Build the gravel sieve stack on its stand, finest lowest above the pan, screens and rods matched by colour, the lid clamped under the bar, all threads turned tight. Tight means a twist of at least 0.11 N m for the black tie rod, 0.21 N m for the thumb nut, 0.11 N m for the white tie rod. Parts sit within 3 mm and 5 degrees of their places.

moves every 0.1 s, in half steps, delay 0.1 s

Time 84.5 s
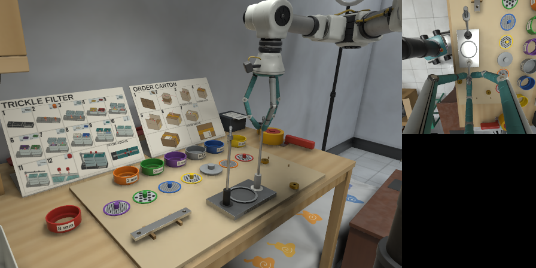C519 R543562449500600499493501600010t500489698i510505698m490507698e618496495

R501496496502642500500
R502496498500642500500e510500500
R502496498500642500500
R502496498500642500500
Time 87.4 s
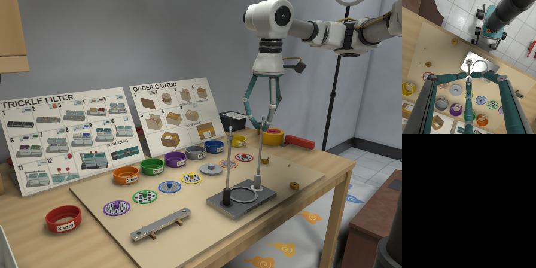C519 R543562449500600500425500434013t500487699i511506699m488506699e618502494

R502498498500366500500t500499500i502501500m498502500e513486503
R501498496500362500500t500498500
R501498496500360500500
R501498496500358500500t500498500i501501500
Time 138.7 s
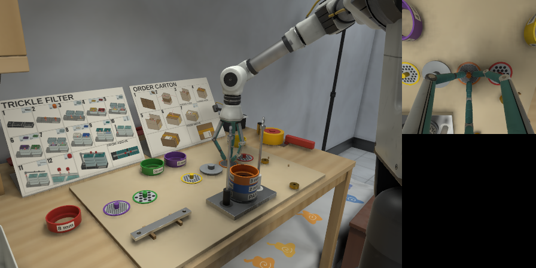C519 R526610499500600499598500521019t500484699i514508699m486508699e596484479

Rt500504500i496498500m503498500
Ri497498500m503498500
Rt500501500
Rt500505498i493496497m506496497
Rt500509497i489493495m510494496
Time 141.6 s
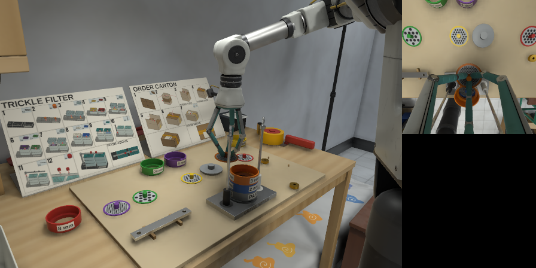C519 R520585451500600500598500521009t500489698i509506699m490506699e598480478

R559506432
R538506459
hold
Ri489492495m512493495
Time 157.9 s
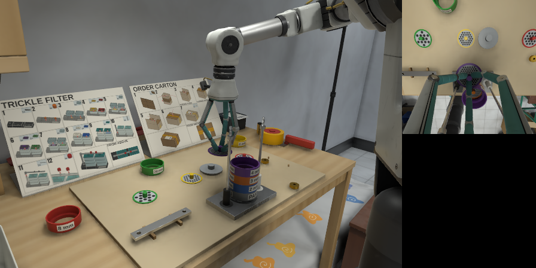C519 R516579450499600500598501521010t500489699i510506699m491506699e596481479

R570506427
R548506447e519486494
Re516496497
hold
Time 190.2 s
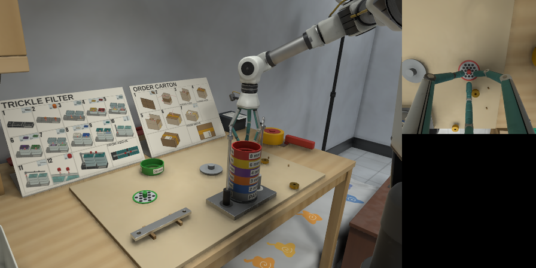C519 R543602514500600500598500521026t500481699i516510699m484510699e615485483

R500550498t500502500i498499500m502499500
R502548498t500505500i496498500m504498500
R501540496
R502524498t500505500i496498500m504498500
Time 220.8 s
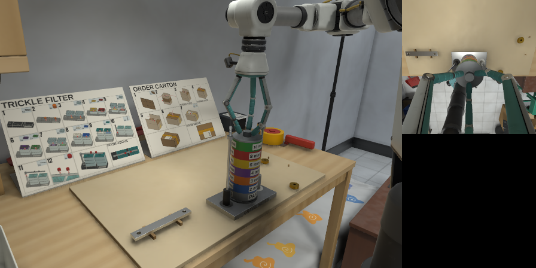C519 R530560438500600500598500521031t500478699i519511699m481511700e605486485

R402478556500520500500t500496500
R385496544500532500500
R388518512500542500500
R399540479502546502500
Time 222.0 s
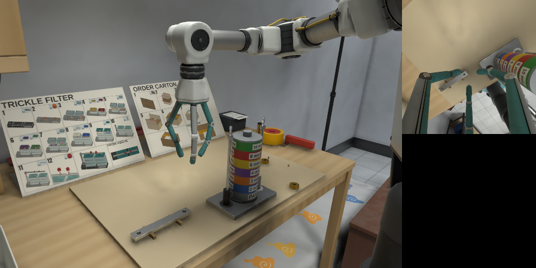C519 R492578426500600500591500459046t500471700i525514699m475515700e563504479

R444588402500548502500
R447586405500546502500
R455572418500540502500
R466554436500532502500
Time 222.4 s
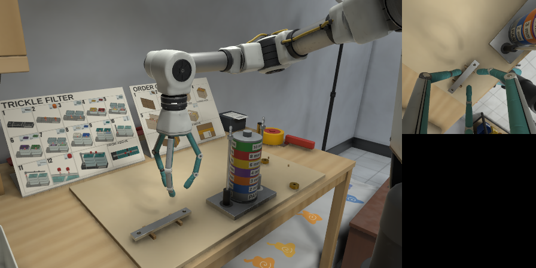C519 R483593411500600500577500436046t500471700i525514699m475515700e549515469

R479530462
R491514479
hold
hold
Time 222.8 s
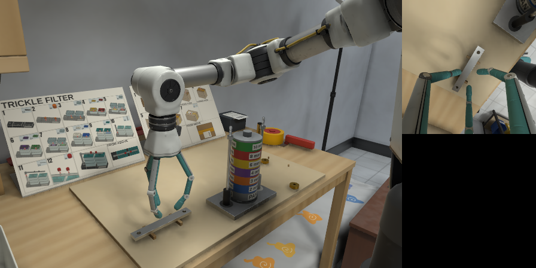C519 R478600403500600500567500426046t500471700i525514699m475515700e543520463

R502498498500500500500
hold
R502504500
R502516498
R502532498
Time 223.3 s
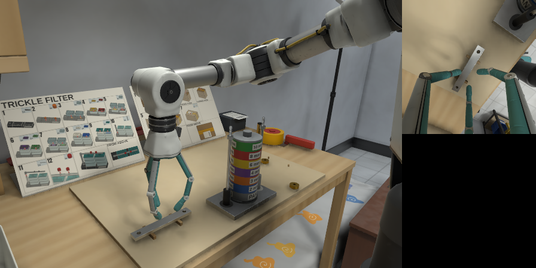C519 R478601403500600500567500426046t500471700i525514699m475515700e543520463

R502546498
R502552498500502500500
R502548498
R502534498
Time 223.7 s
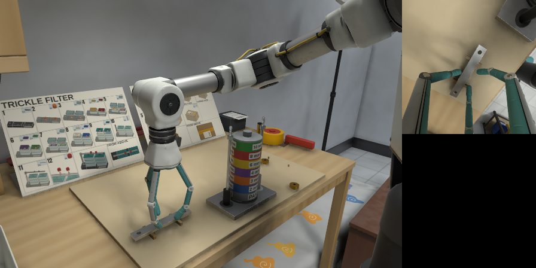C519 R478608403500600500567500426046t500471700i525514699m475515700e544523462

R500518498
hold
hold
Rt500506500i496498500m505497500
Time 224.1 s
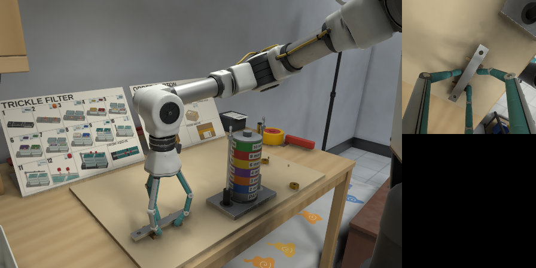C519 R478612403500600500567500426046t500471700i525514699m475515700e544525461

R502498498
Rt500506500i496498500
Rt500506500i496498500m505497500
Rt500501500i496498500
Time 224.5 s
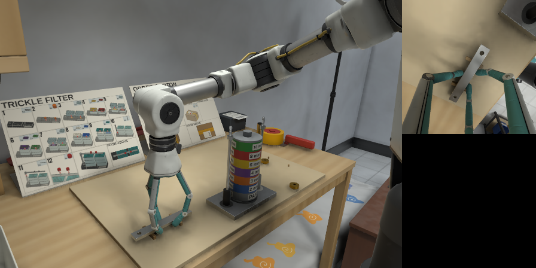C519 R478612403500600500567500426035t500477700i521512699m479512700e544525461

Ri496497500m500499500
Rt500500499i496497500
Ri496497500
R502498498i496497500
Ri495496500
Rt500501500i495496500
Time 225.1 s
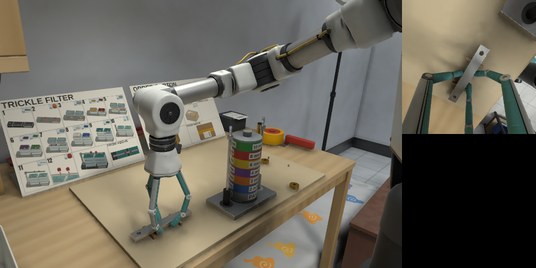C519 R478612403500600500567500426032t500476700i517511700m480511700e544525461

Ri494496499
Rt500504499i496496498m504498499
Rt500509497i492494496m510495497
Rt500513496i489491494m514492495
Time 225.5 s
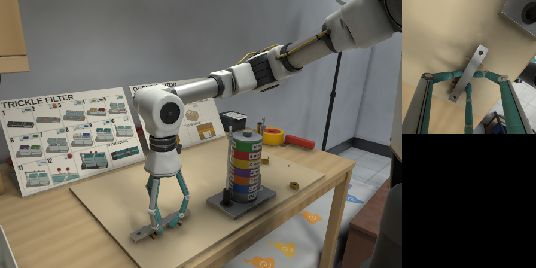C519 R478612403500600500567500426029t500476700i513509700m480511700e544525461

Rt500513496i488490495
Ri491488496m505494498
Rt500511497i494488497m502493499
Ri496487497m501493499
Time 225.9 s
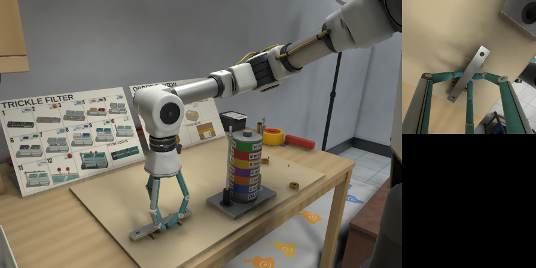C519 R478612403500600500567500426020t500477699i508509698m489509697e544525461

hold
hold
R502474498t500513497i497487497m501493499
R502448500
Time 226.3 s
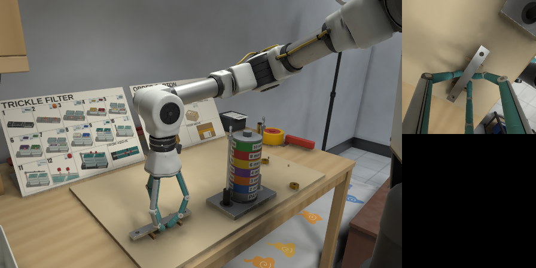C519 R478612403500600500567500426020t500476699i508508698m488508698e544525461

R508412507
R516384517500498500500i498487497m500494499
R525368529
R533362540500496500500t500514496i498488497m499493499
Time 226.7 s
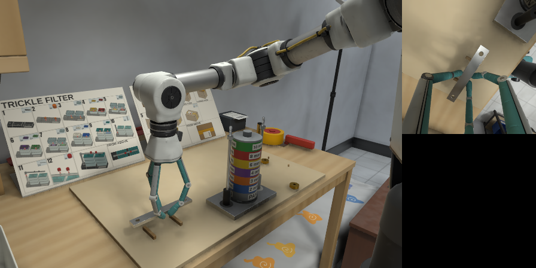C519 R479601404500600500567500426021t500476700i509507698m488507698e544521464

R539362547
R539362549
R545364547502496498500
R551368546e548432543
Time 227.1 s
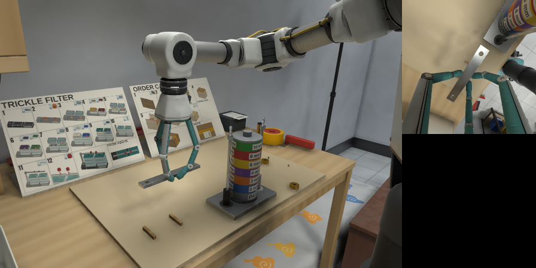C519 R484579411499600499568500427021t500475700i509507698m488507698e550511471

R563372544502496498500
R576380541500496500500
R596392536
R612408533
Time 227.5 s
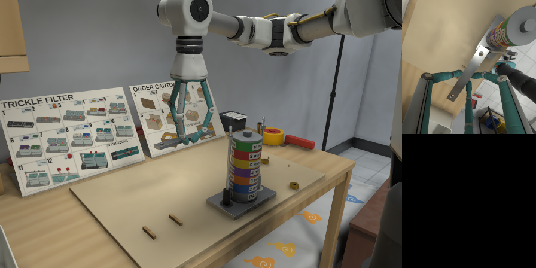C519 R493559419499600500570500428021t500475700i509507698m488507698e558500478

R623430539502498498500
R629450546
R629474558
R624490563500498498500
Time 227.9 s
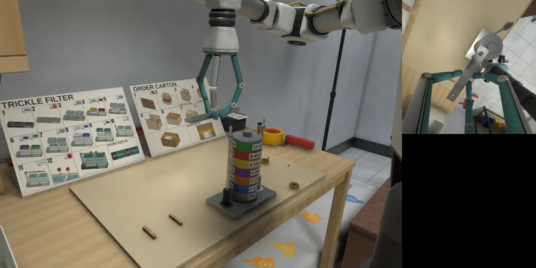C519 R511547425499600500570501429021t500475700i509507698m488507698e575493484

R605498557
R579500544
R548500524
hold
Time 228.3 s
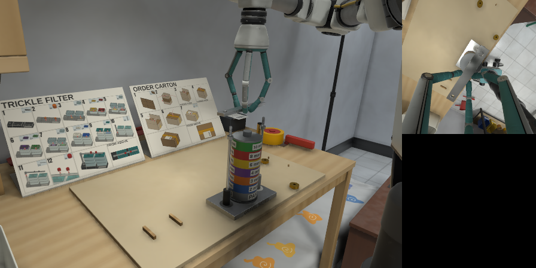C519 R529546435499600500571500430021t500475700i509507698m488507698e601485486

hold
hold
hold
R501508496500502500500
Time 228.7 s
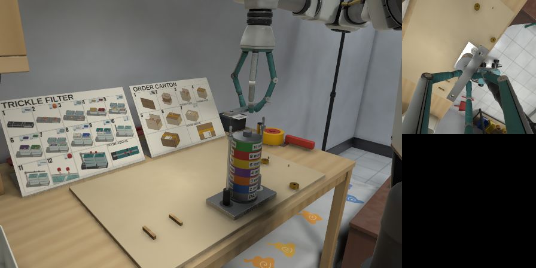C519 R532546437500600500571500430021t500475700i509507698m488507698e605484485

R503520495498502502500
R503530495
R503530495498502502500
R503526495498502502500
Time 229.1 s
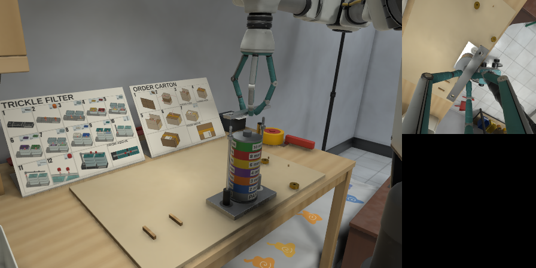C519 R532549437499600499570500429021t500475700i509507698m488507698e606484485

R502522498
R502516498
R502512498
R501508496
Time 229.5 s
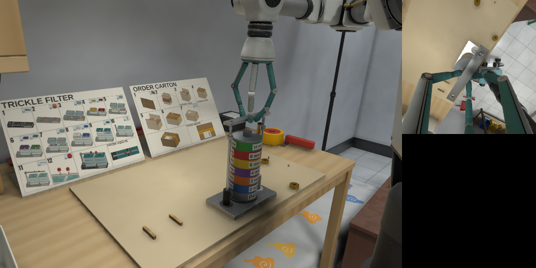C519 R532553437498600498570500428021t500475700i509507698m488507698e608484485

R499508496
hold
hold
hold
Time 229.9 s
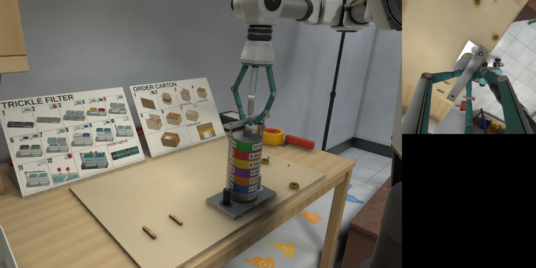C519 R532555437498600498570500428021t500475700i509507698m488507698e608484485

hold
R502508498
R502520498
R502528498
R501530496t500511497i498493499m499495500
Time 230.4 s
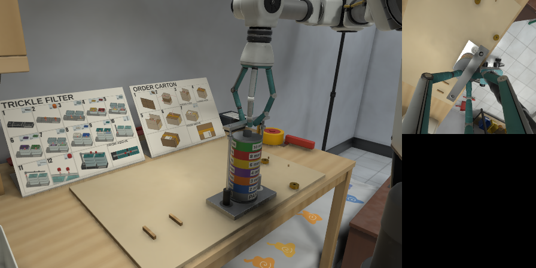C519 R532556437498600498570500428021t500475700i509507698m488507698e608484485

R501520496t500504499i500497500m500498500
R501510496t500499500i501500500m499500500
Rt500499500i501500500m499500500
Rt500498500i502500500m498501500
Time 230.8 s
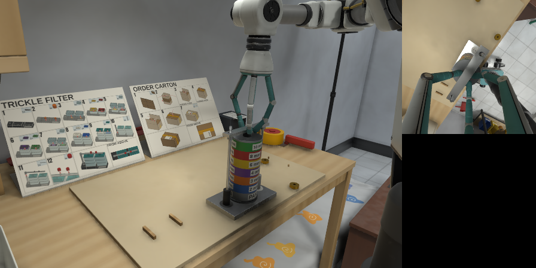C519 R532560437498600498570500428022t500474700i509508699m488507698e608485485

Rt500498500i503501500m497501500
Rt500495500i508503500m492504500
Ri513506500m491505501
Rt500498500
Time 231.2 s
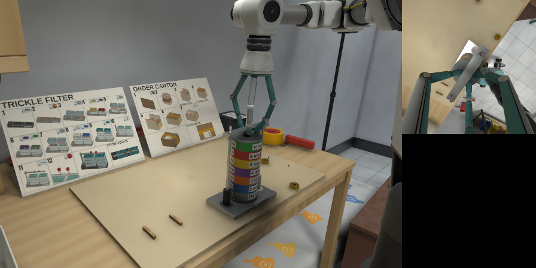C519 R532560437498600498570500428030t500471700i513510699m484509698e608485485

Rt500502500i507503501m496503501
Rt500503500
hold
Rm499500500
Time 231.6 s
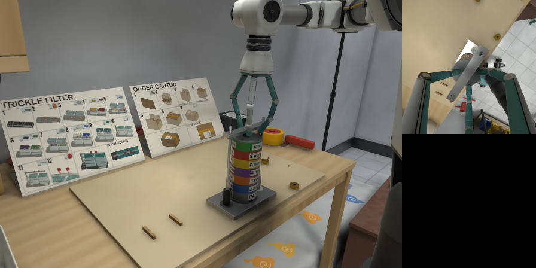C519 R532560437498600498570500428044t500471700i524515700m476514699e608485485

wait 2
R501476496
R503456497500498500500
R515436495500490500500
R531430493500480500500
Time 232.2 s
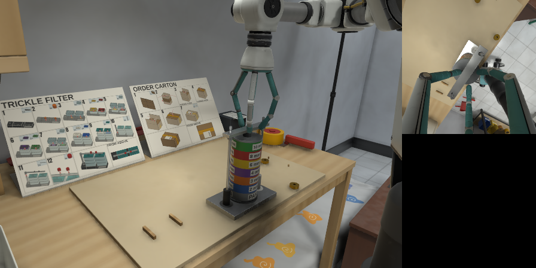C519 R532557437498600498570500429044t500471700i524515700m476514699e608484485

R551444491500468500500
R565462490502460500500
R573478488502454500500
R575486488502452500500e594458469
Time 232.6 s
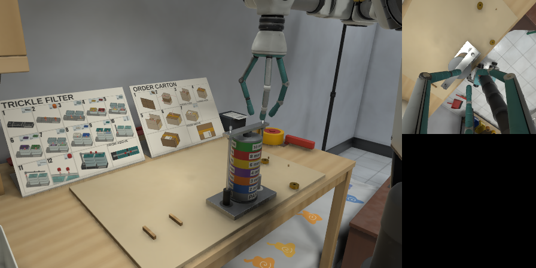C519 R540549436498600499581501442044t500471700i524515700m476514699e615480483

R573492488500452500500
R570500493500452500500
R563508497500452500500
R556516502500452500500
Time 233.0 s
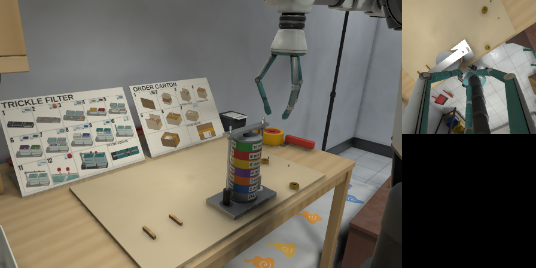C519 R552548435498600499594501466044t500471700i524515700m476514699e629473478

R546522506500456500500e575498459
R537526510500458500500e566538465
R531532512500460500500e557554469
R529542512502456500500e551540470
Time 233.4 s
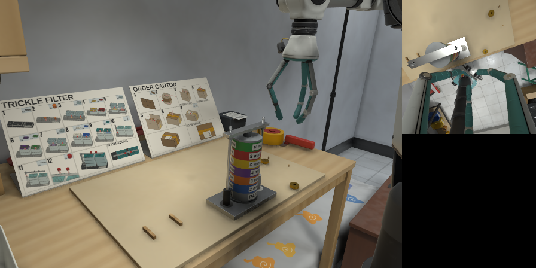C519 R559552436499600498599501490044t500471700i524515700m476514699e640472473

R528550516502454500500e550516469
R525558519502452500500
R522562524502452500500
R520566524502452500500
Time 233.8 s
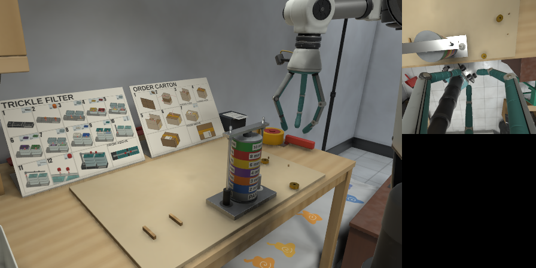C519 R564560439499600499599501515044t500471700i524515700m476514699e647477469

R518568527502452500500
R518568527500452500500
R518568527500450500500
R519568529500450500500e508496492
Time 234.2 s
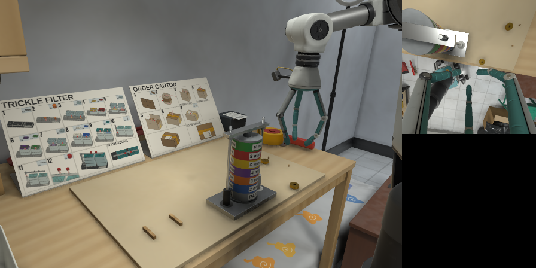C519 R567571444500600499591501541044t500471700i524515700m476514699e649475467

R518568527502450502500
R518568527502452502500
R518568527502452500500
R519568529502452500500
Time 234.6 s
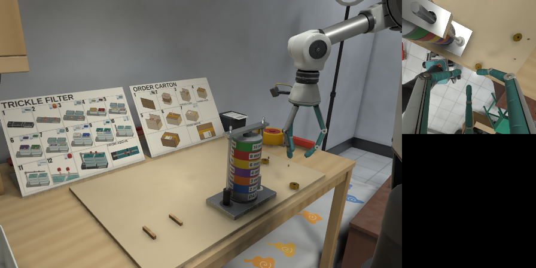C519 R570583449500600499577501564044t500471700i524515700m476514699e650474466

R517568529500452500500
R516568527500452500500
R518566525500452500500
R515560523502456500500e485504514
